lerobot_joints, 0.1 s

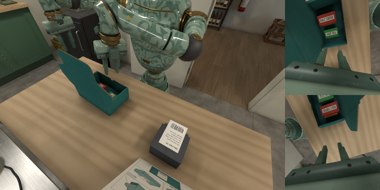R joints 110 37 -82 83 144 -123 4, 554 -196 228, 2 13 -99, 100 -5 1, 34. L joints 102 21 -70 84 133 -132 -6, 552 89 215, 11 -6 -99, -89 44 -13, 34. Torso joints 283. Base. Camera 836 442 550, -55 -38 -74, -58 81 2
{"right_j1.pos": 110.3, "right_j2.pos": 37.1, "right_j3.pos": -81.9, "right_j4.pos": 83.2, "right_j5.pos": 144.0, "right_j6.pos": -123.4, "right_j7.pos": 4.3, "right_grip.pos": 31, "left_j1.pos": 101.6, "left_j2.pos": 21.2, "left_j3.pos": -70.4, "left_j4.pos": 84.3, "left_j5.pos": 133.5, "left_j6.pos": -131.7, "left_j7.pos": -6.3, "left_grip.pos": 31, "t1.pos": 282.7, "forward.pos": 0.0, "left.pos": 0.0, "turn_left.pos": 0.0}

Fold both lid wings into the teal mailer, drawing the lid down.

{"right_j1.pos": 111.2, "right_j2.pos": 28.4, "right_j3.pos": -81.4, "right_j4.pos": 71.0, "right_j5.pos": 142.8, "right_j6.pos": -125.0, "right_j7.pos": 0.8, "right_grip.pos": 31, "left_j1.pos": 103.6, "left_j2.pos": 22.1, "left_j3.pos": -70.3, "left_j4.pos": 77.1, "left_j5.pos": 135.1, "left_j6.pos": -131.8, "left_j7.pos": -5.9, "left_grip.pos": 31, "t1.pos": 282.7, "forward.pos": 0.0, "left.pos": 0.1, "turn_left.pos": 0.0}
